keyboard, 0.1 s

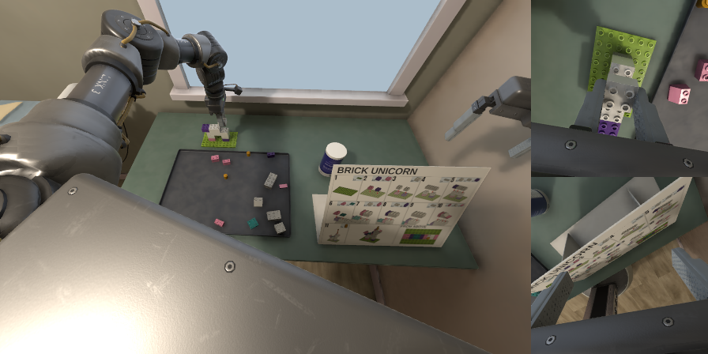R 456 306 274, 0 100 0, 92 0 -39, 110. L -184 575 635, 0 100 0, -4 0 -100, 30. Head 23 58. Camera 693, 0 85 52, 100 0 0

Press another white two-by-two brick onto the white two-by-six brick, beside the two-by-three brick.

L> x6
